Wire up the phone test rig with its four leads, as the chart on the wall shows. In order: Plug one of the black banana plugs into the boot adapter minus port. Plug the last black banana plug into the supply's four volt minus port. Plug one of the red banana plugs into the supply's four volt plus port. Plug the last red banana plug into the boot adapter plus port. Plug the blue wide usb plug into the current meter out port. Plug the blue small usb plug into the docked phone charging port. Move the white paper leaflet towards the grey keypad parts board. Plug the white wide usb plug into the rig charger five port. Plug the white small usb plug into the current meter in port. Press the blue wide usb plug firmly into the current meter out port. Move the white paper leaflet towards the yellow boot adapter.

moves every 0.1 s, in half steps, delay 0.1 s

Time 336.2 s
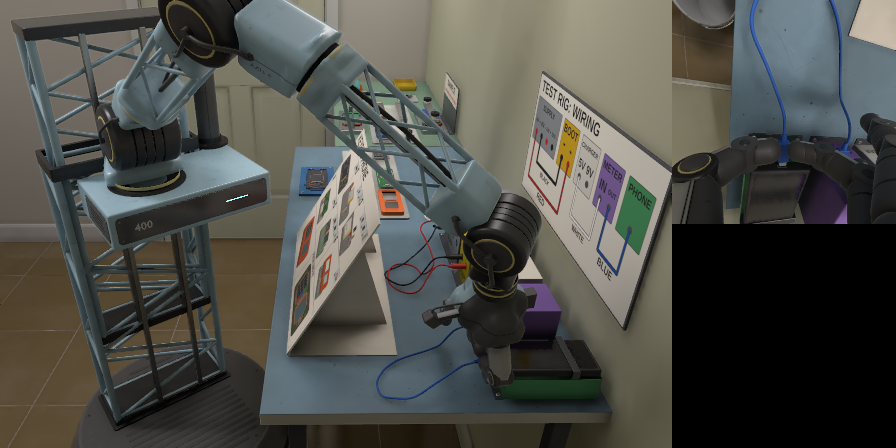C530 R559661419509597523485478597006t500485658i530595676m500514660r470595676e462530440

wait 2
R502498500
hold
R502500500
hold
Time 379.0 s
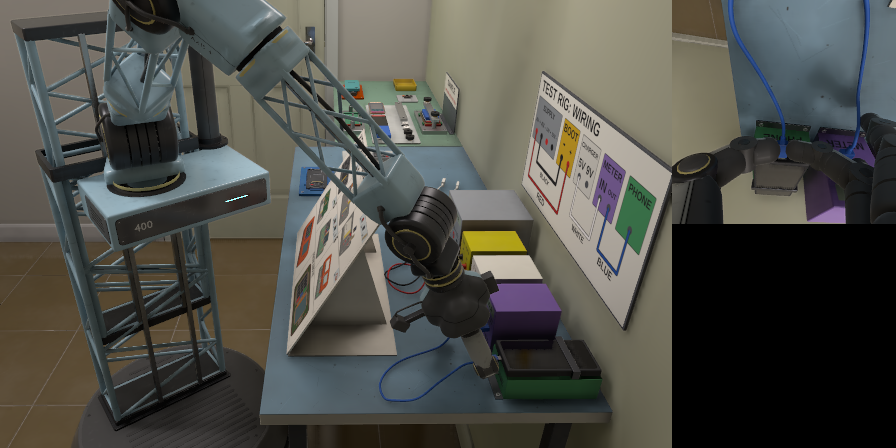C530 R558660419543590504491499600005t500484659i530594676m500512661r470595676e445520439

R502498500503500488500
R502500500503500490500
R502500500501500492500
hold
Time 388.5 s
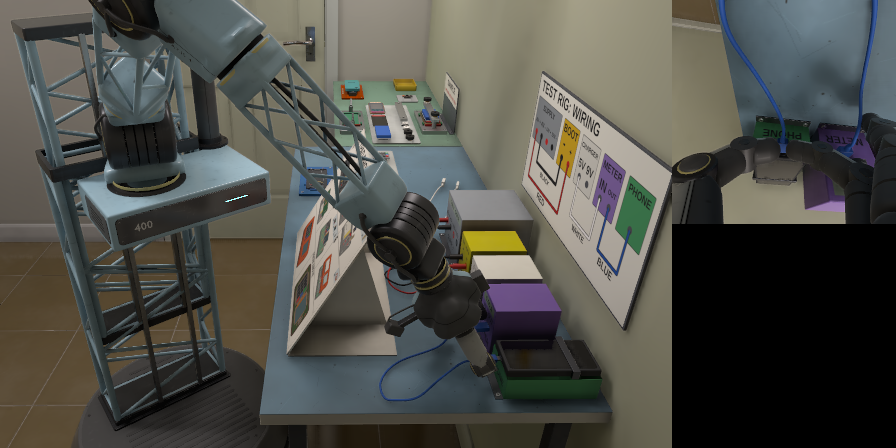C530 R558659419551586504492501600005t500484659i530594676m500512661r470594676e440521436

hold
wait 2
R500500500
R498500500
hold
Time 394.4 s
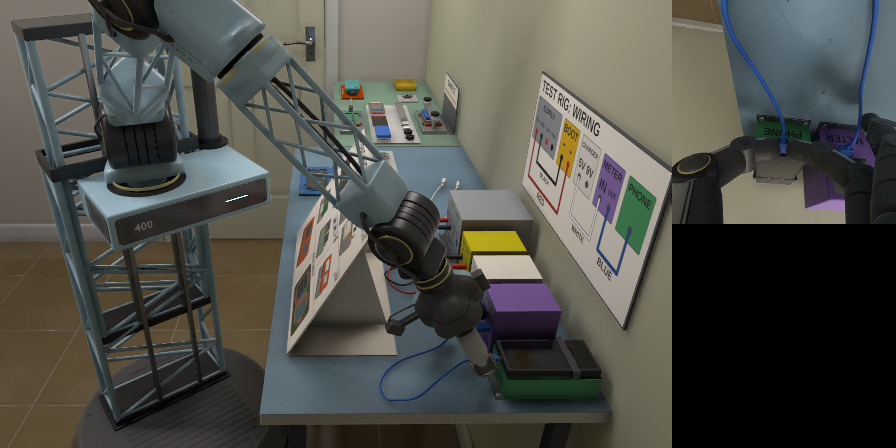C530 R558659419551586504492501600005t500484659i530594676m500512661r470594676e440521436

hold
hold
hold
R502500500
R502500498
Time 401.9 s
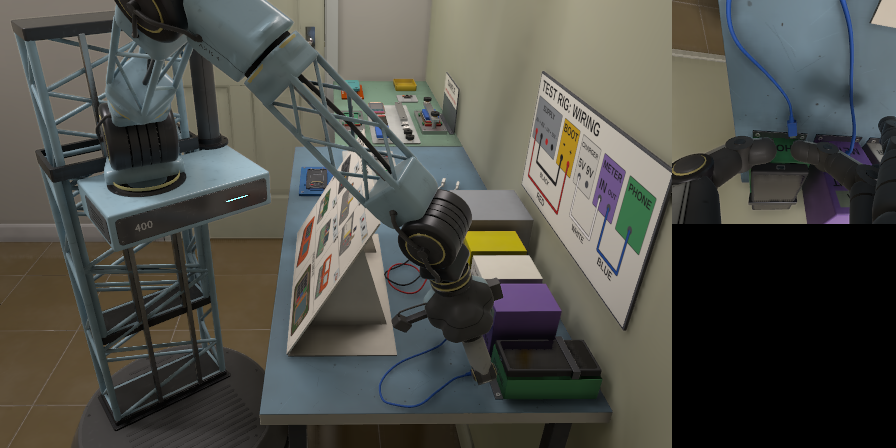C530 R556662420534593510491492599014t500480658i530614666m500517660r470617664e448522438

Rt500504500m500495500
Rt500504500m500495500
Rt500504500m500495500
Rt500504500m500496500
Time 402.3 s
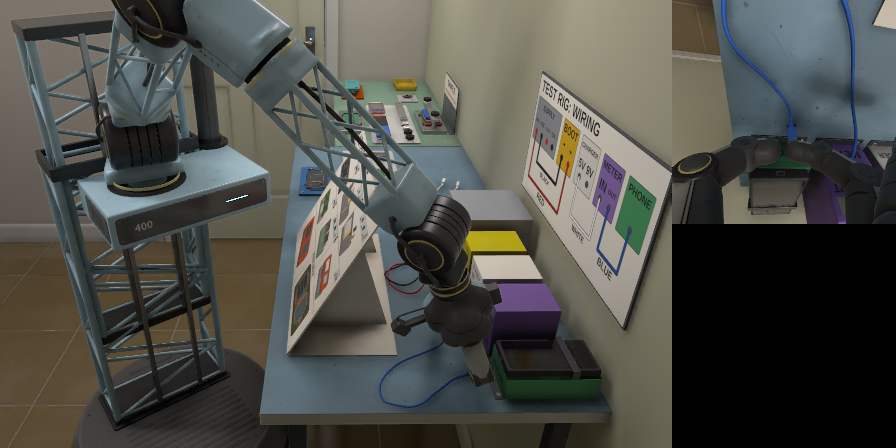C530 R556663419534593511491492599003t500485658i530625657m500511660r470624657e448523437

Rt500504500
Rt500500499m500499499
Rt500502498i500498502m500496498r500497503
Ri500495504r500494505
Rt500502499i500494505r500494505
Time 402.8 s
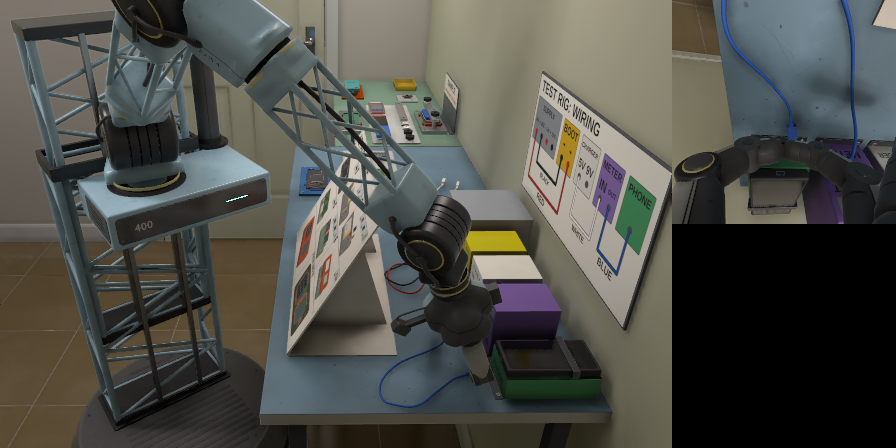C530 R556663419534593511491492599000t500487658i530624657m500508660r470624657e448523437

Ri500495504r500495504
Ri500494504r500495504
R498486498500502502500t500501499i500496503m500498499r500497503e504486515
R497462496498508504500t500497500i500502499m500503500r500502499
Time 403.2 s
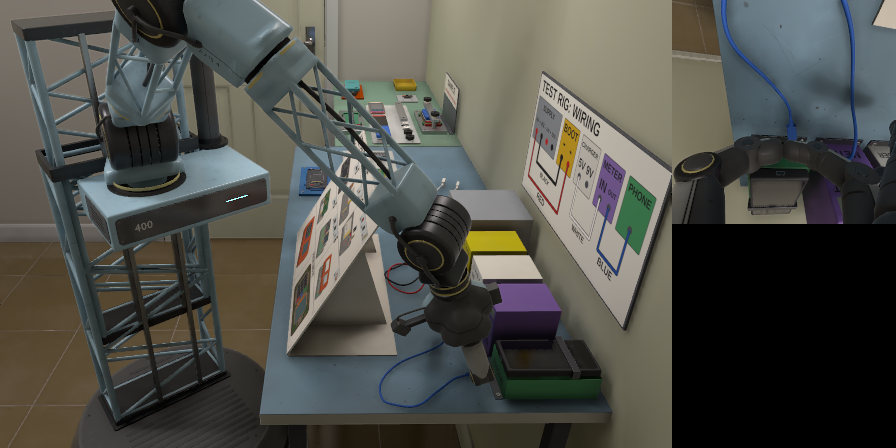C530 R556663419534593511491492599000t500488658i530619662m500507660r470618662e448523437

R497430494495512507500t500493500i500508494m500509500r500507494
R493406491493518511500t500492500i500508493m500510500r500507494
R493400489495528511500t500494500i500505495
R491416491503546508500r500505496
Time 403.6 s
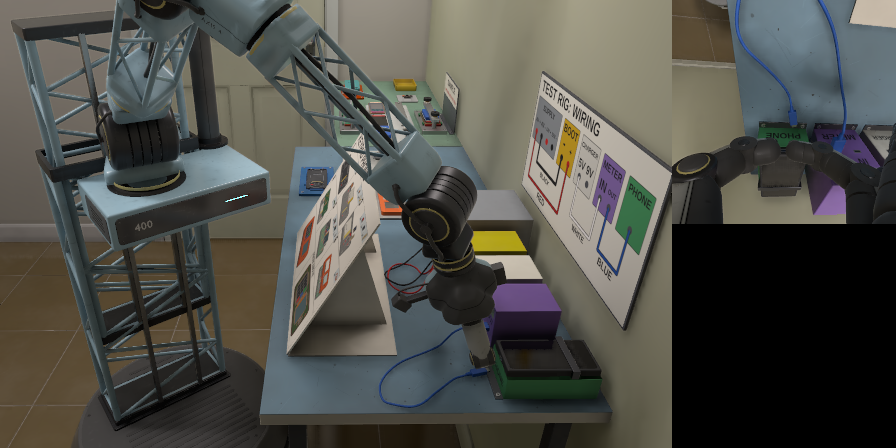C530 R555652418531595506499494600008t500483658i530622659m500514660r470620662e449514447

R493448495512560503500i500503497r500504496
R497478496518568498500i500503497r500502498
R498496500523570495500i500503497
R498502500525570493500
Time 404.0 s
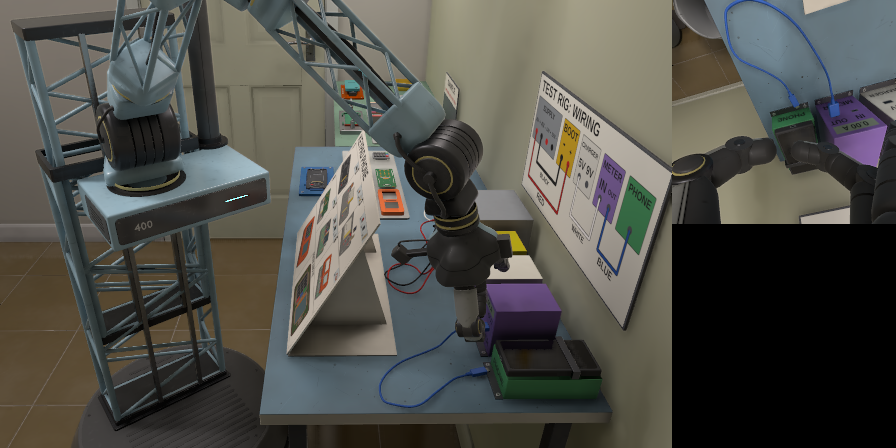C530 R554640417529596501537488592015t500480658i530620662m500518660r470624657e449506458

R496504500525568493500i500503497
R498502500525568493500i500503497
R498502502527568495500i500503497
R496502500529568495500
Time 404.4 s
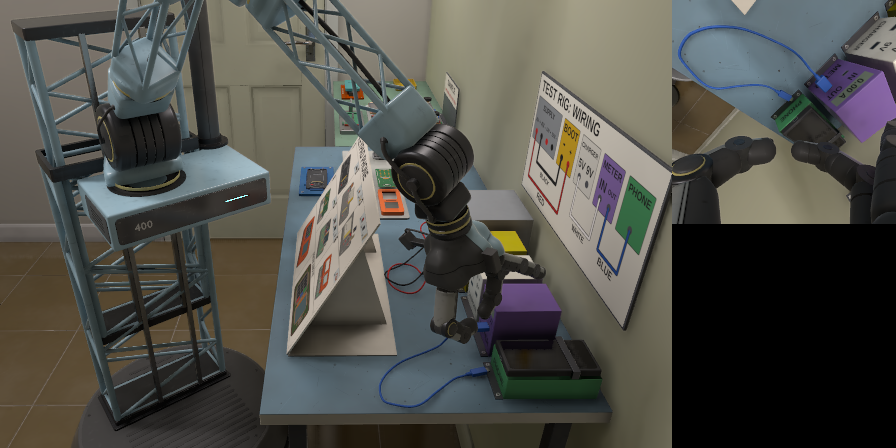C530 R554640416534594502570474566015t500479658i530617663m500518660r470624657e449505460

R496502500529566493500i500505496
R496502498529566493500i500506495
R498506500531566494500e505496511
R498510502533564494500i500505496
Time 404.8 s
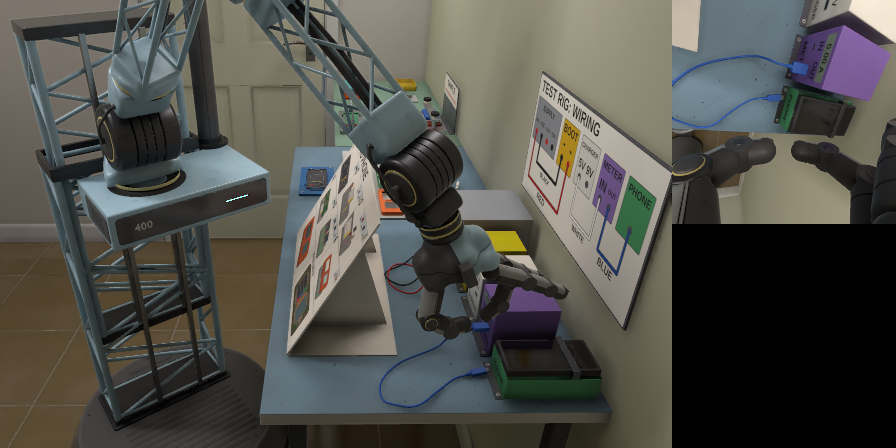C530 R553640416539592503591461514015t500479658i530618663m500518660r470624657e449503462

R498518504533562490500i500505496
R498524504536558486500i500505496
R497530506538554484500i500503497
R499534506538552484500
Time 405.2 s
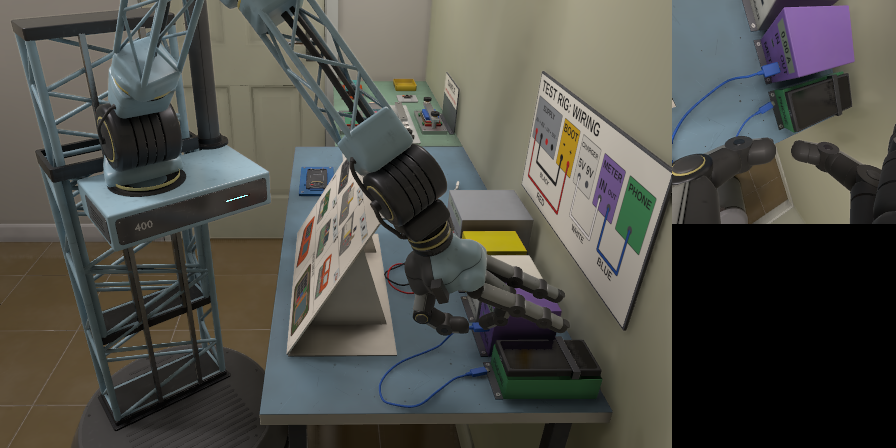C530 R553643417547588505583458464015t500479658i530622659m500518660r470624657e449504461

R499532506540552485500i500502498
R499534506542550485500
R499532506538542484500
R501530506532532486500
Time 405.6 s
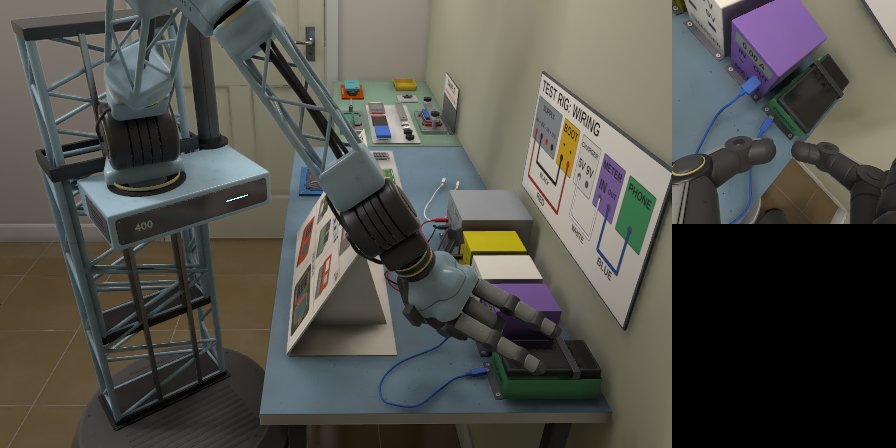C530 R553650418558581509559466427015t500479658i530624657m500518660r470624657e442510449

R503528506526524487500
R505528507524518489500
R505530507522516489500
R505530507522516489500
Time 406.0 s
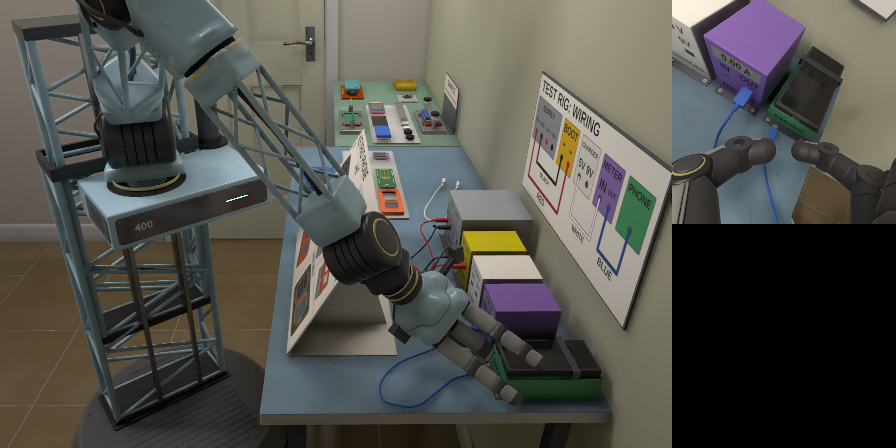C530 R554656420567573512540478411015t500479658i530625657m500518660r470624657e433519434

R505530507522516489500
R505530509522516489500
R505528509522516489500
R503526506522514489500
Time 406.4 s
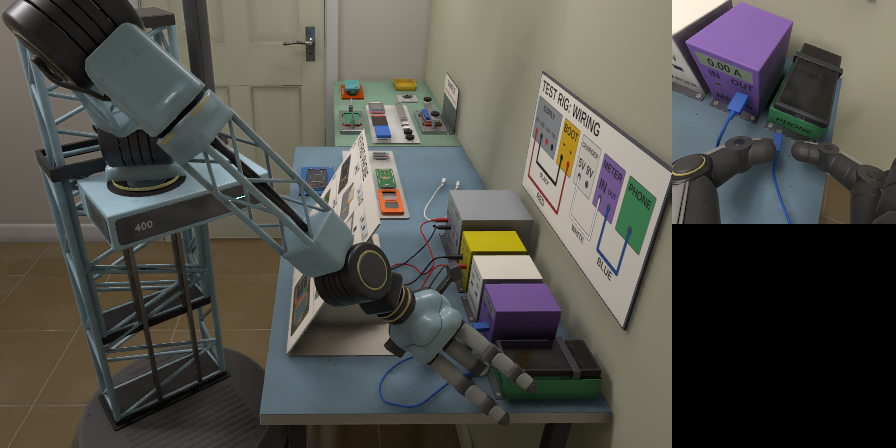C530 R556662422574566514529489405015t500479658i530625657m500518660r470624657e422535419

R504518502515510492500
R502510502
hold
R500500500500500498500
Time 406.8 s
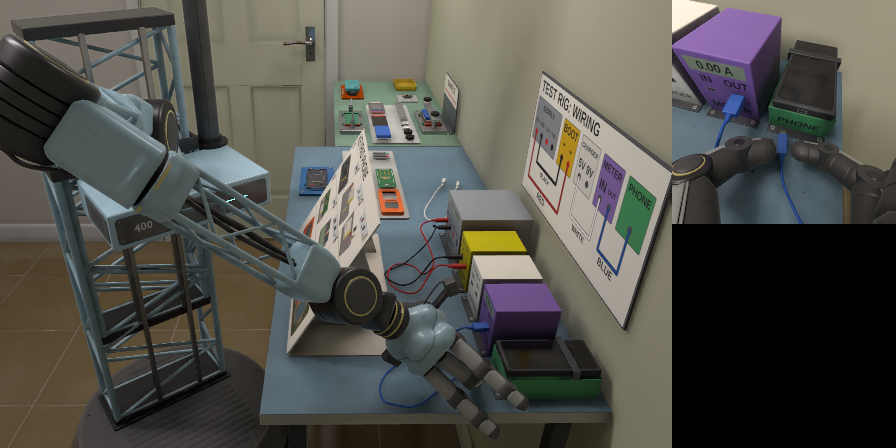C530 R556666422578561515521498402015t500479658i530625657m500518660r470624657e412552409

hold
hold
R500514500
R498530500
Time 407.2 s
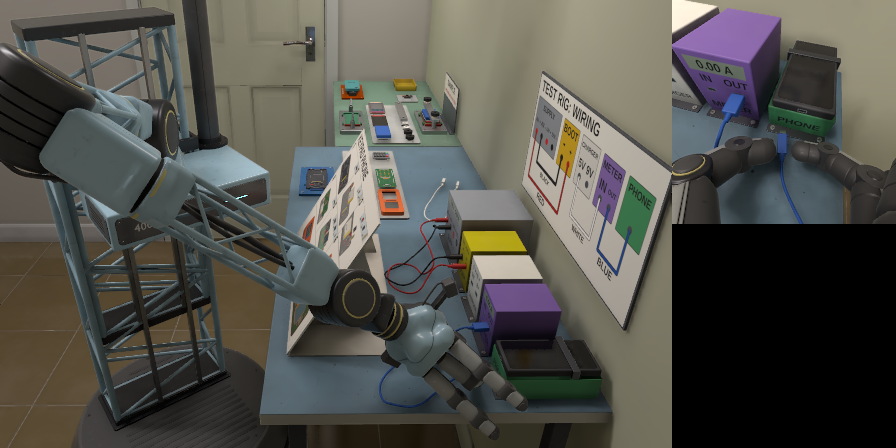C530 R556666422578560516521498402015t500479658i530625657m500518660r470624657e411553408

R498534498
R500522500
R500510502
hold
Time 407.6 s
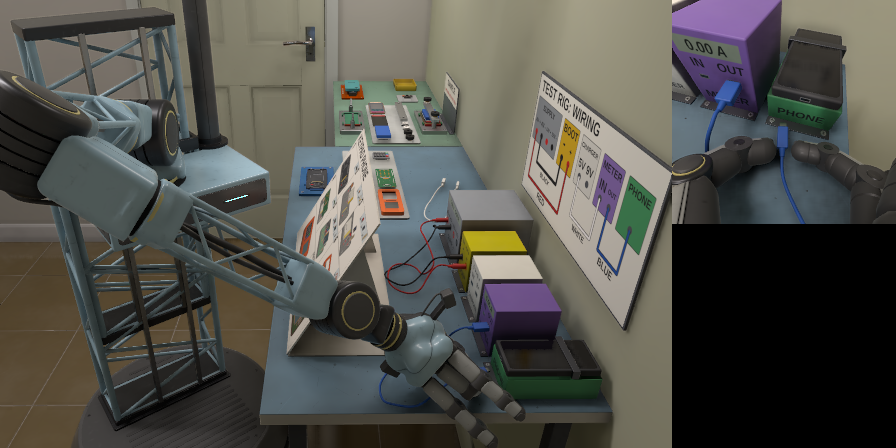C530 R556671422579560516521498402015t500479658i530625657m500518660r470624657e409561405

hold
hold
hold
Rt500503500m500497500
R500502498t500505500m500495500
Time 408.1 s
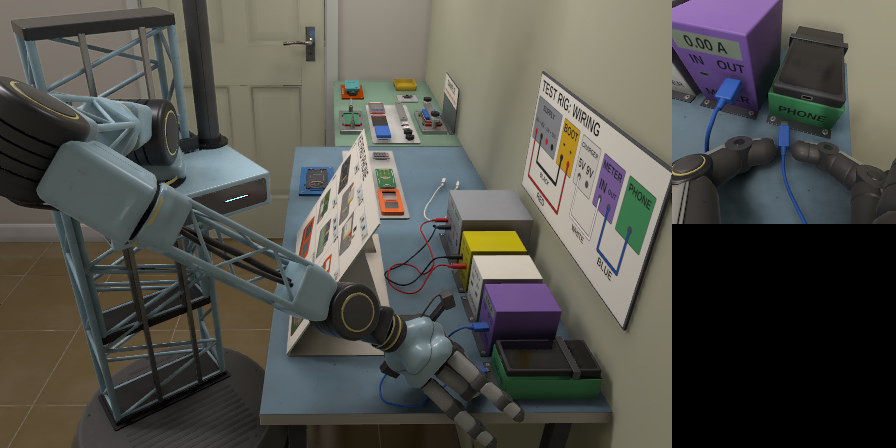C530 R556671422578560516521498402015t500480658i530625657m500518660r470624657e409561404

hold
Rt500504500m500495500
Rt500503500m500495500
Rt500499500m500499499
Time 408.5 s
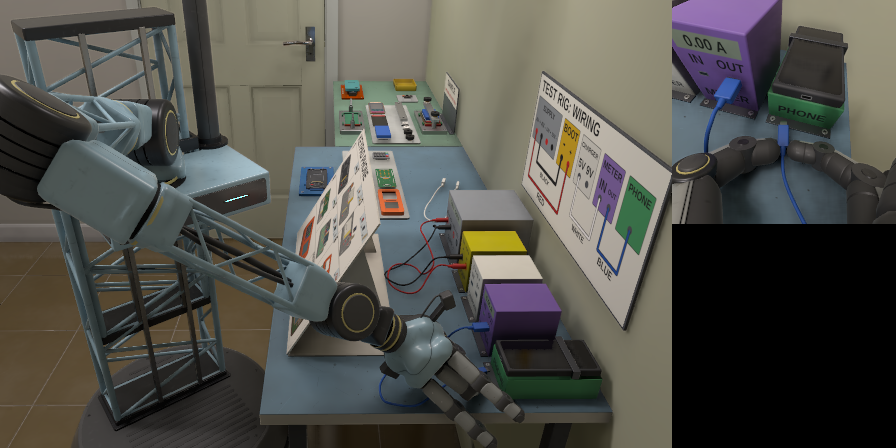C530 R556671422578560516521498402006t500484658i530625657m500513660r470624657e409561404

Rt500501499i500497503m500497498r500497503
Rt500502498i500493506m500495496r500493506
Rr500493506
Rt500503498i500492506m500494497r500492506
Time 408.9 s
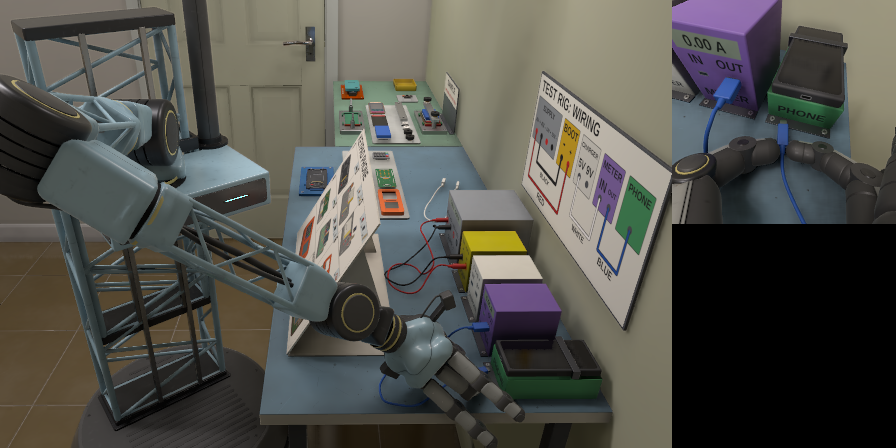C530 R556671422578560516521498402006t500483657i530621661m500512660r470620661e409561405

Rt500503499i500492506r500492506
Ri500492506r500492506
Ri500492505r500492505
Ri500492505r500492505
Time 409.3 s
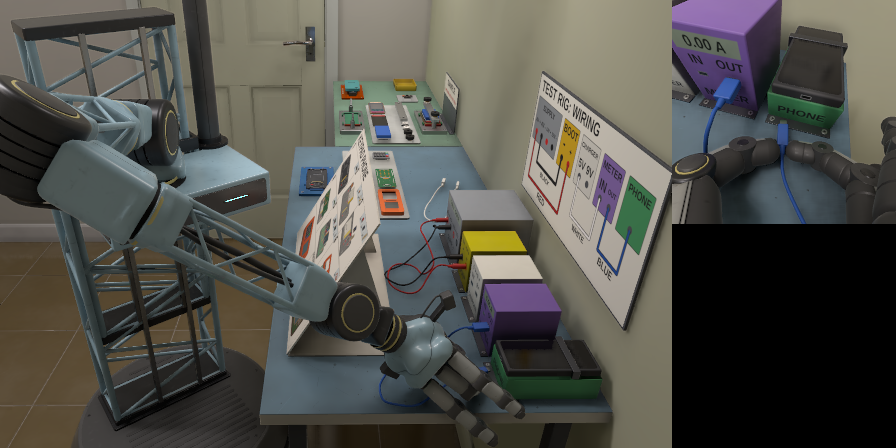C530 R556671422578560516521498402006t500483657i530613667m500512660r470613667e409561404

Ri500492505r500493505
Ri500492505r500492505
Ri500493504r500495503
R500500500t500504498i500496502m500493497r500502499
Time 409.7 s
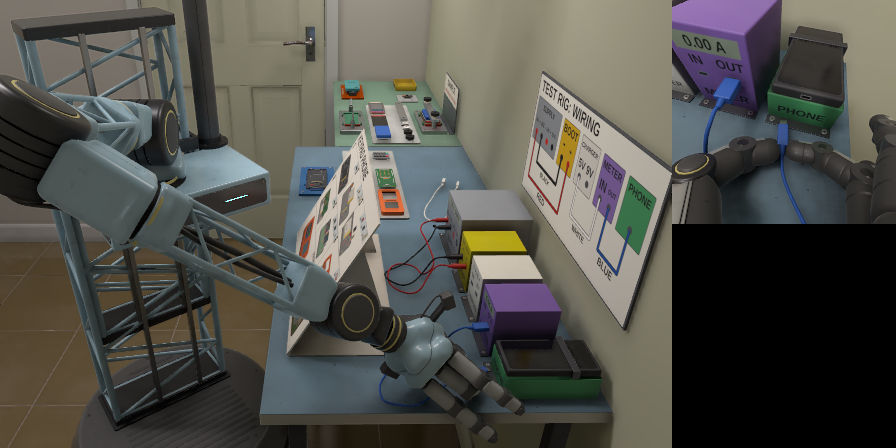C530 R556671422578560516521498402006t500483657i530603673m500512660r470604673e409561405

R498492500t500507497m500490495r500502498
R496482500502502500500i500498500m500489494
R494474499t500506498i500498501m500492496r500501499
R494474497500504502500t500504498i500497501m500495497r500497502
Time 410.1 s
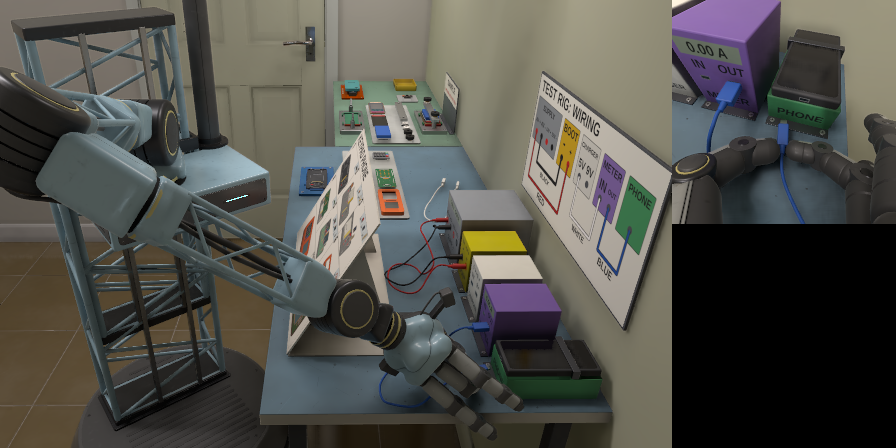C530 R556669422579560515520499402005t500483658i530598675m500512660r470603673e409559405

R497476496500508504500r500495502
R498480496500512504500i500499500r500497501e463530487
R498482496500514504500i500501499e452556478
R497484494500514504500r500498500e451566476
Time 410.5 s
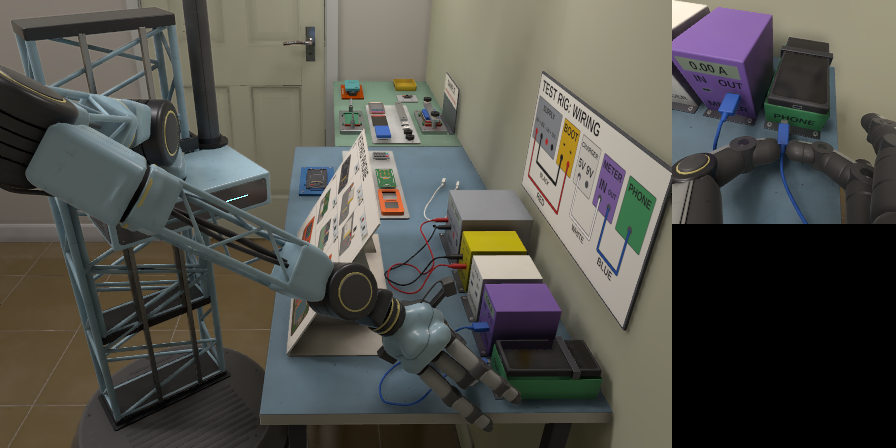C530 R555665421578562511515499401005t500484658i530596676m500512660r470599675e406558406

R497482492500514502500e460558481
R499482492500514502500e469548486
R503484494500512502500e485534492
R509484495500510502500e497520496
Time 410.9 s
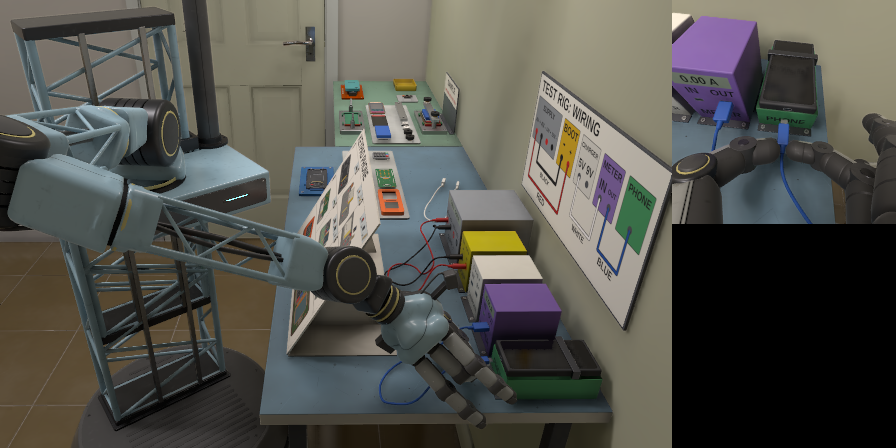C530 R554661419577564503504499400005t500484658i530597675m500512660r470597675e398569402

Re502508498
hold
R500500500
hold
hold
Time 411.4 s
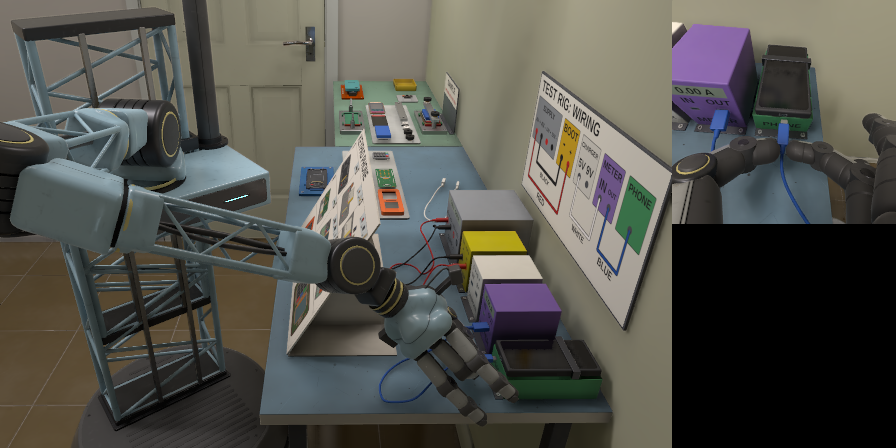C530 R555660419577564500501499400005t500484658i530597675m500512660r470597675e397571401

R502500502m500494497r500500501
R506500503500498502500i500499501r500499501
R508498503t500504497i500498501r500498501
R506498501498498500500r500498501
hold
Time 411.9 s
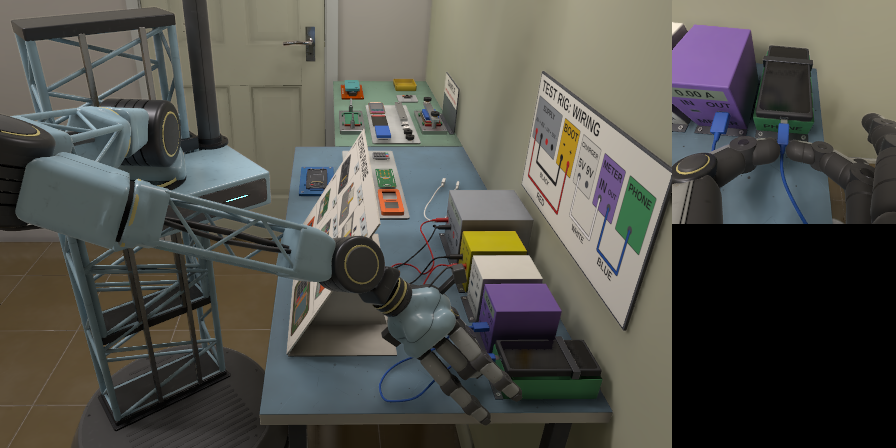C530 R556660419576565501502499400005t500484658i530597675m500512660r470596675e399569402

R500500500
hold
hold
R500500500
hold
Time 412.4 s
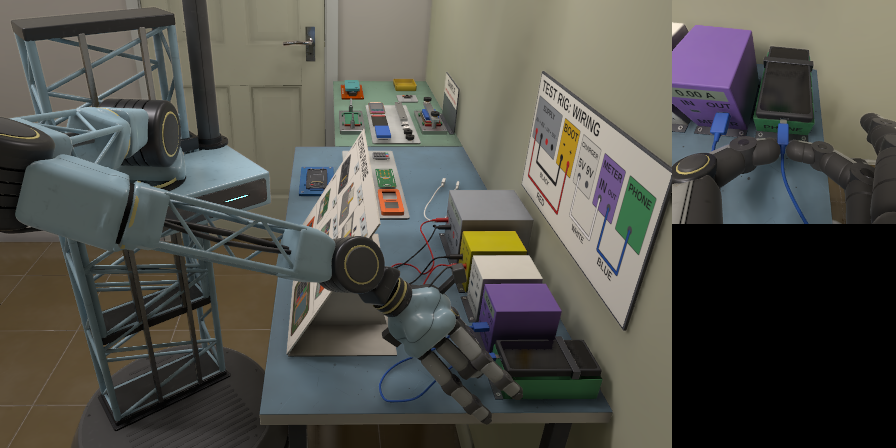C530 R557660419576564501503498400005t500484658i530595676m500512660r470595676e399570402

R500500500500502500500
hold
R502500498
hold
R502502500
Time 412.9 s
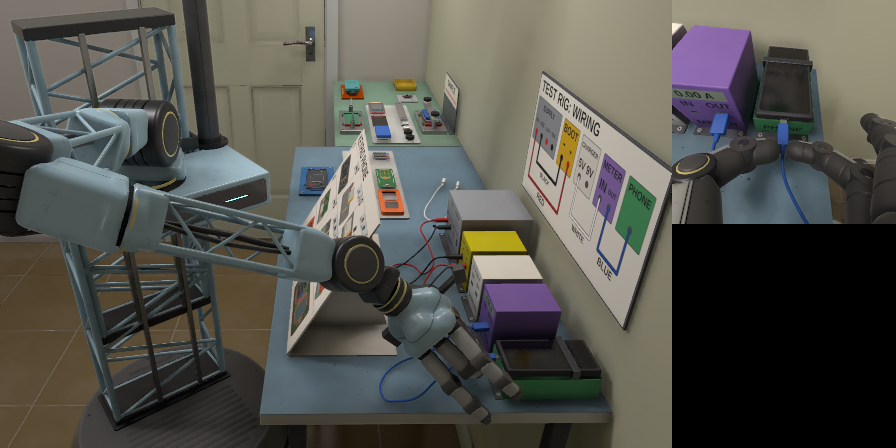C530 R557660419576564500502498400005t500484658i530595676m500512660r470595676e399571401

hold
hold
R502498502
hold
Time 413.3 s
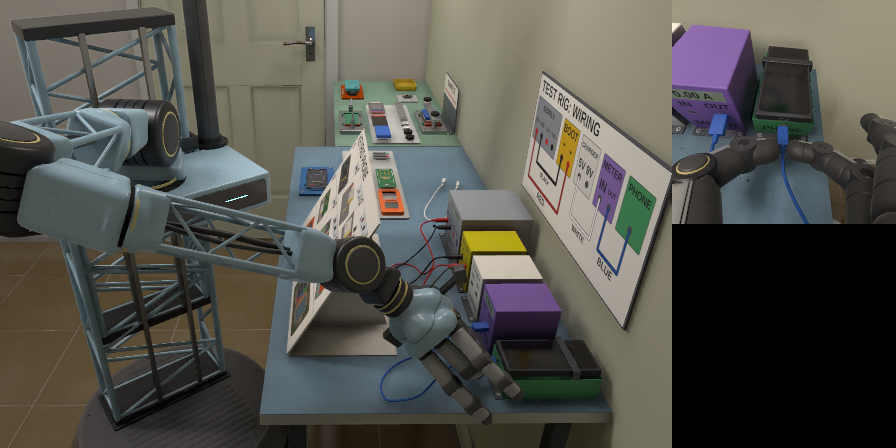C530 R557660419576564500502498400005t500484658i530595676m500512661r470595676e399571401

R502498500
hold
hold
R500500498
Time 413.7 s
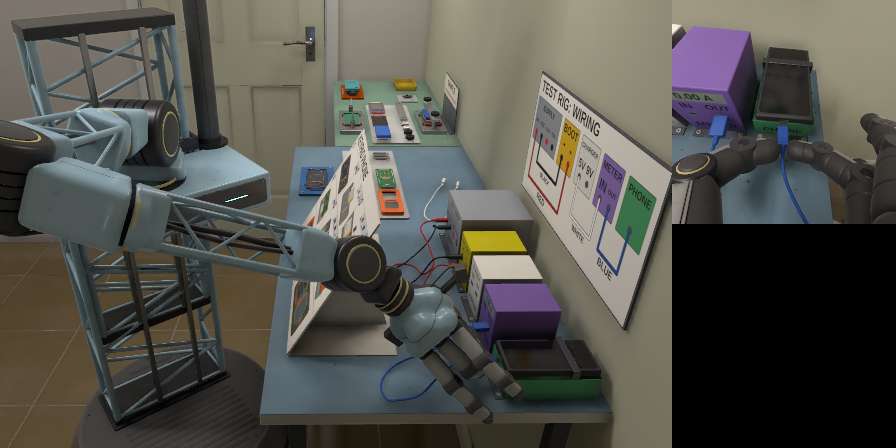C530 R557660419576564500502498400005t500484658i530595676m500512661r470595676e400571401

hold
hold
hold
R502500502
hold
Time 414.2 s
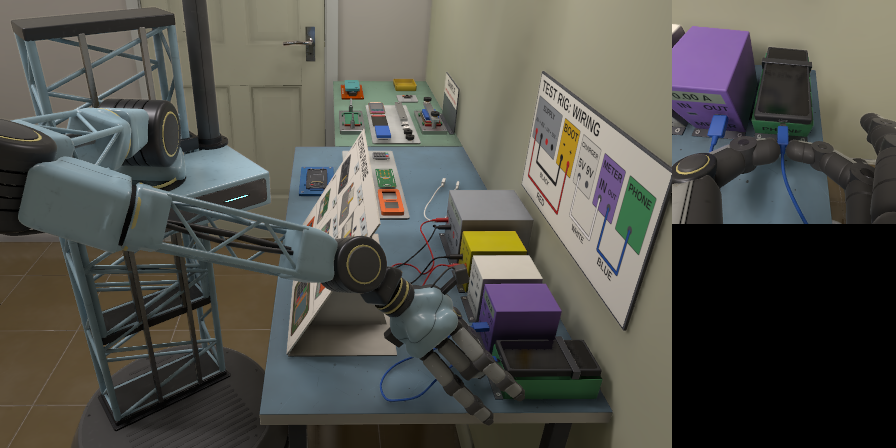C530 R558660419576564500502498400005t500484658i530595676m500512661r470595676e400570401

R502498502
Rm500493496r500499500
R502500500m500493497
hold
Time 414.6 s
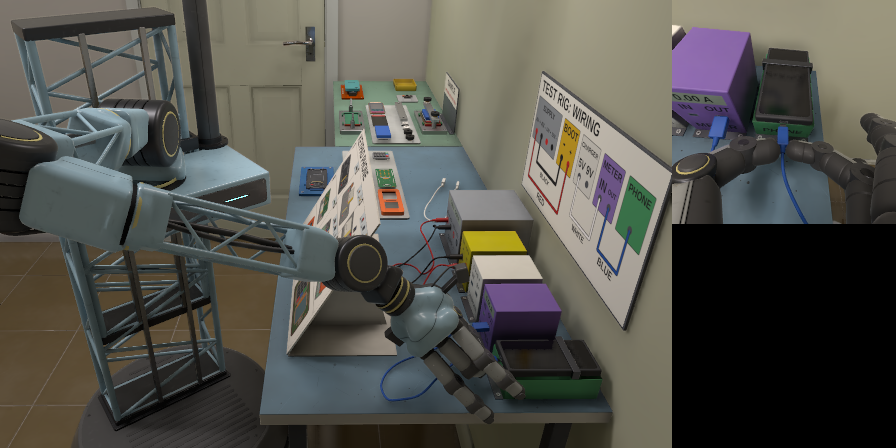C530 R558660419576564500502498400005t500484658i530595676m500512660r470595676e400570401

hold
Rt500505498m500492496
Rt500506497m500491495
Rm500489494
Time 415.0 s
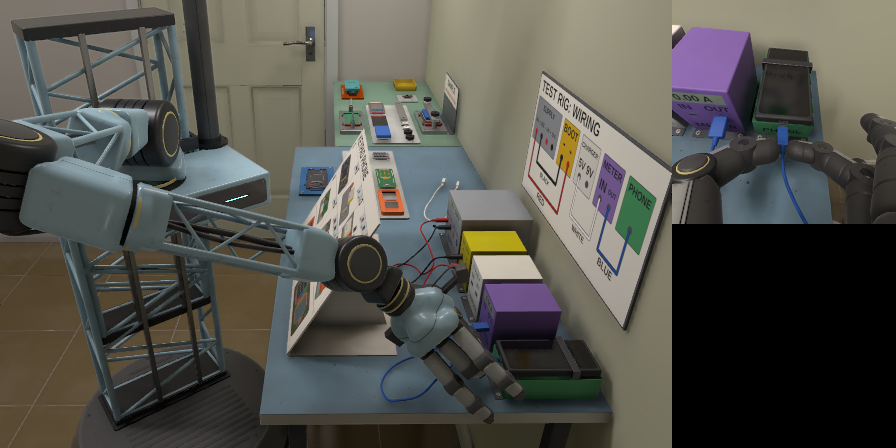C530 R558660419576564500502498400005t500484658i530595676m500512661r470594676e400570401

R502500498t500507496m500488493
Rt500508495m500487492
R502500500m500486492
hold
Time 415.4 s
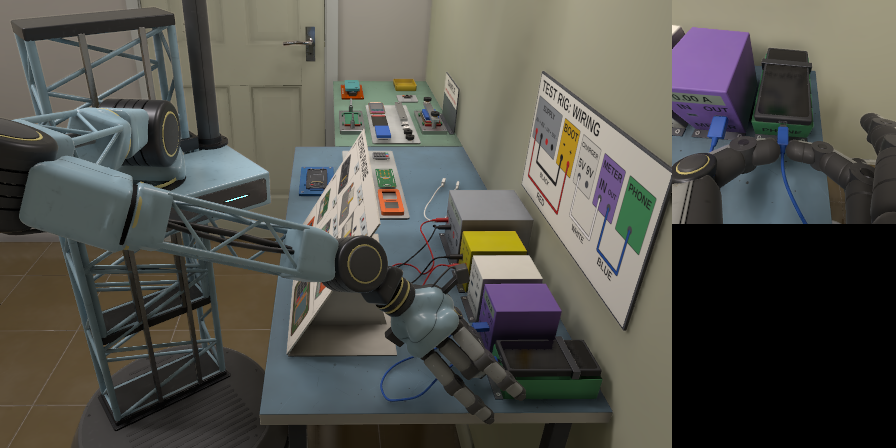C530 R558660419576564500502498400005t500484658i530595676m500512660r470594676e400570402

hold
hold
R500502500
R498502502
R494502501500500496500t500507496i500499501m500488494
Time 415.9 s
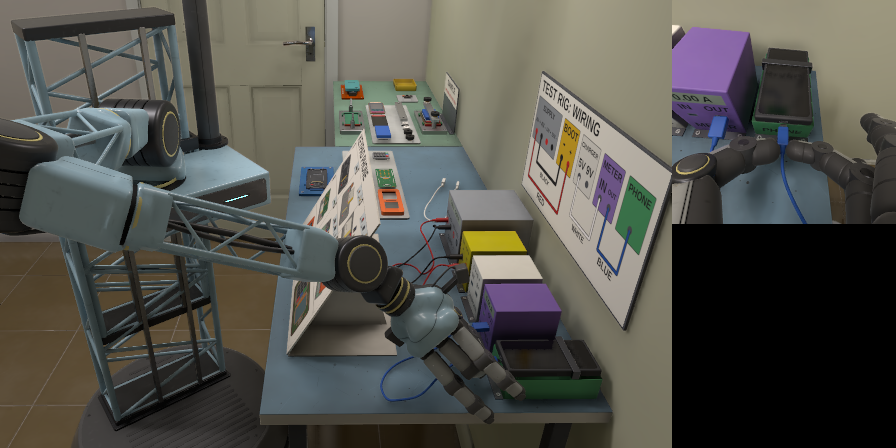C530 R558660419576564500502498400005t500484658i530595676m500512660r470594676e400570402

R494500501501500492500t500505497m500492496
R494502499502500484500m500493496
R496502500501500478500t500504498
R496502500501500474500
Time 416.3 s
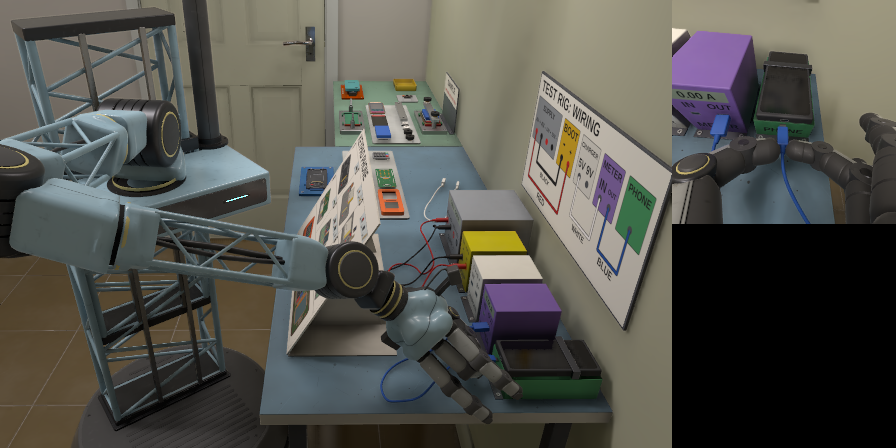C530 R557660419581559500502498400005t500484658i530594677m500512661r470594676e395578400

R498500498501500474500t500505497m500491495
R500500500501498478500t500506496m500490494
R500500500500500482500t500507496m500489494
Rt500508496m500488493
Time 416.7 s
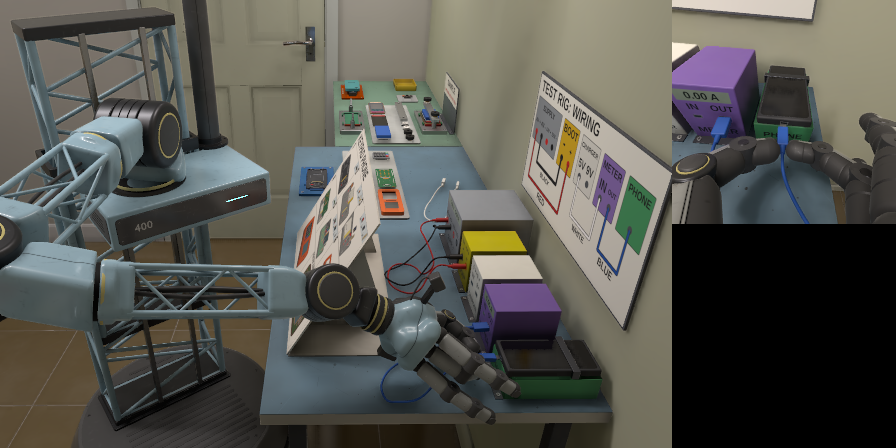C530 R557660419589545501502498400005t500484658i530594677m500512661r470594676e385602398

R500502500500500496500t500509495m500486492
Rt500506496m500490494
Rt500504497m500493496
hold
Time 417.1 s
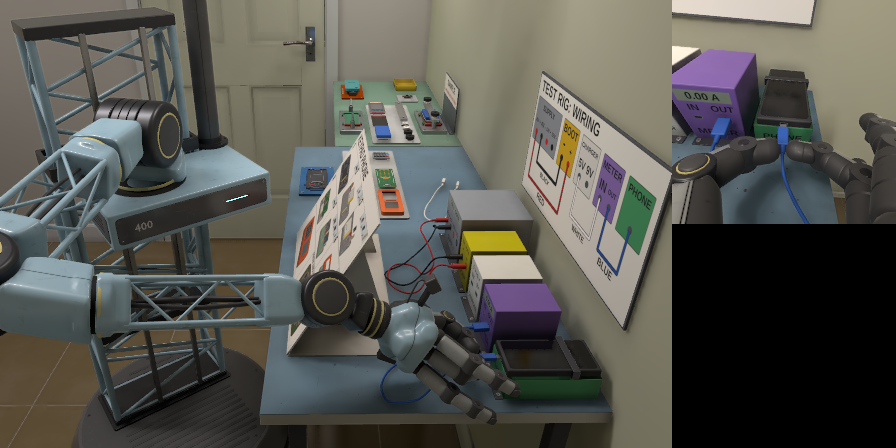C530 R557660419590543501502498400005t500484658i530594677m500512661r470594676e383608399

Rt500504498
hold
hold
R502500500
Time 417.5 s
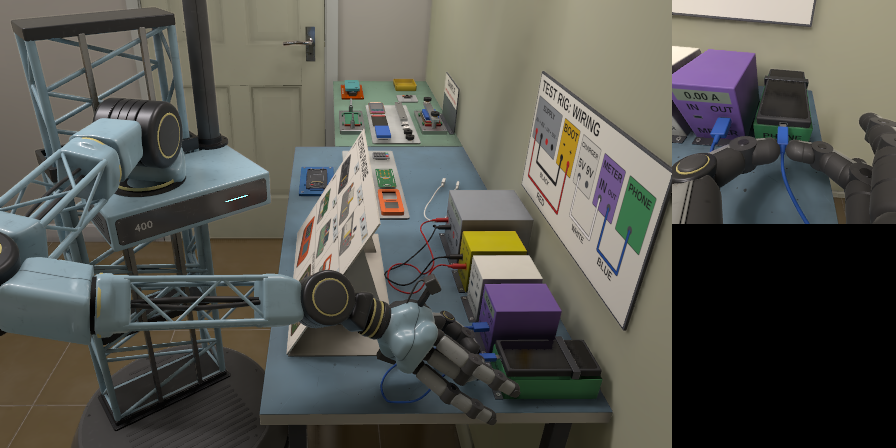C530 R557660419590543501502498400005t500483658i530594677m500512661r470594676e383608399

hold
R502500500
R502500500
hold
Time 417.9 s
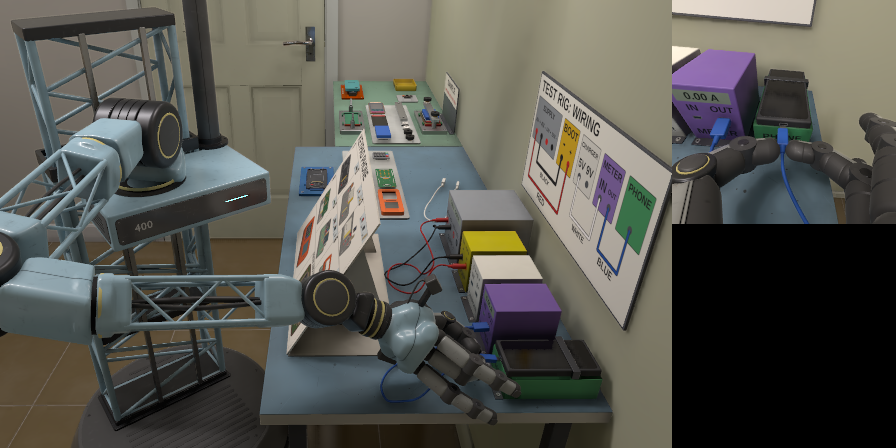C530 R557660419590543501502498400005t500483658i530594677m500512661r470594676e383608399

R502500500
R502500500
hold
hold
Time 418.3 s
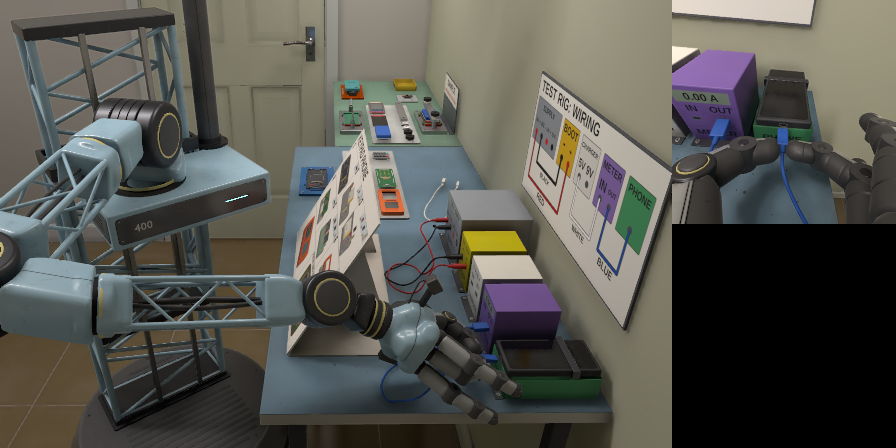C530 R557660419590543501502498400005t500483658i530594677m500512660r470594676e384608399

R502500500t500505497m500492496
Rt500504498m500494497
Rt500505497m500493496
hold
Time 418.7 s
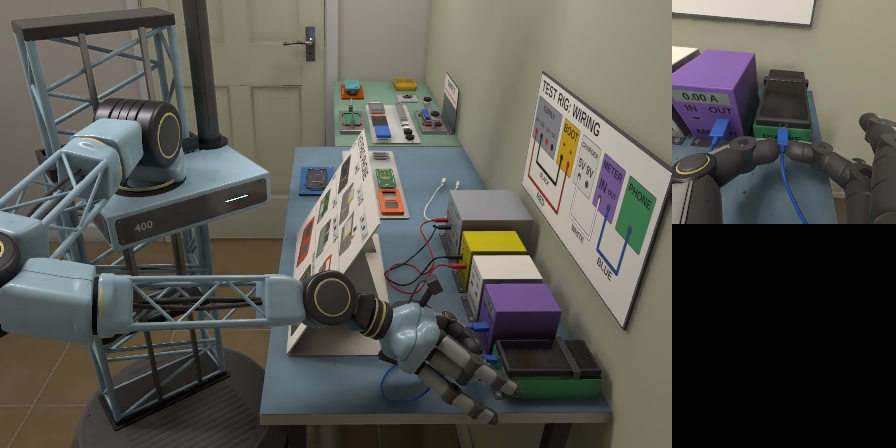C530 R558660419590543501502498400005t500483658i530594677m500512660r470594676e384608399

R502500500m500492496
hold
R500500500t500506497m500491495
R498500500500500498500t500507496m500490494
R496500500500500496500t500506497m500491495
R494500499501500494500t500504498m500494497
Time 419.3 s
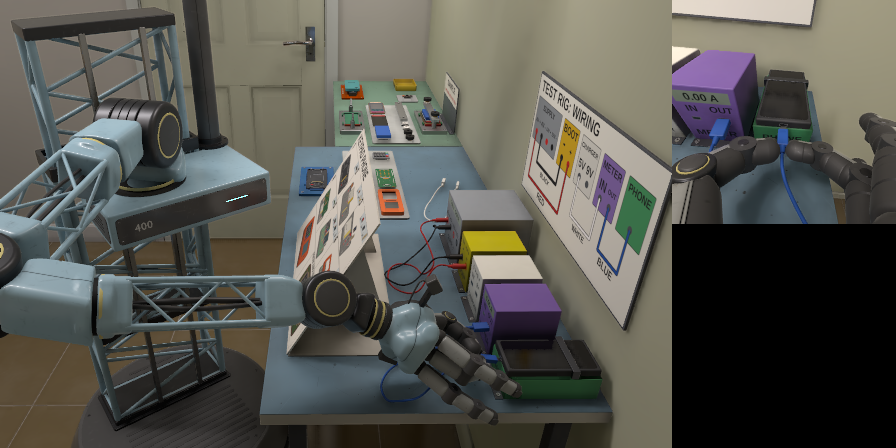C530 R557660419591542501502498400005t500483658i530594677m500512660r470594676e383609399

R494500499501500490500
R496502500500500484500
R498504500500500482500
R500504500500500482500t500505497m500493496
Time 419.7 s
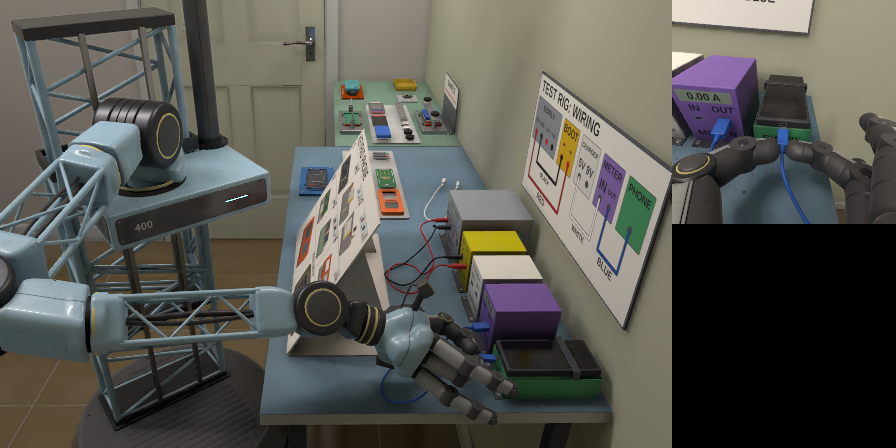C530 R557660419594535501502498400005t500483658i530594677m500512661r470594676e379618400

R500502500500500484500m500492496
R500502500500500486500m500493496
R500502500m500494497
R500500500500500496500
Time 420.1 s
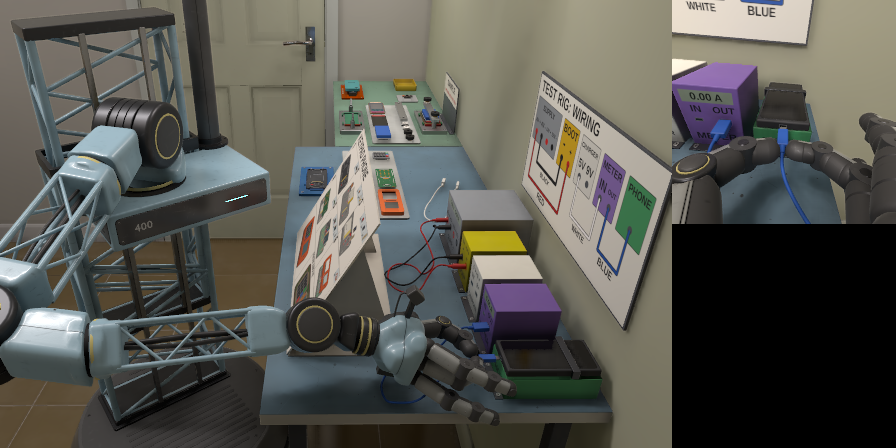C530 R557660419597525501502498400005t500483658i530594677m500512661r470594676e376633404

hold
hold
R502500500504500500500t500504497
R502498500506500501500
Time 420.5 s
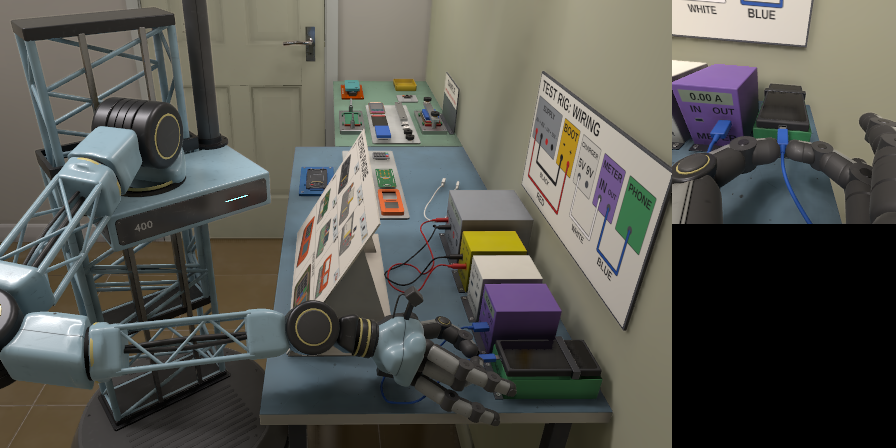C530 R557660419597524501502498400005t500484658i530594677m500512661r470594676e375636405

R502498500
hold
hold
hold
hold
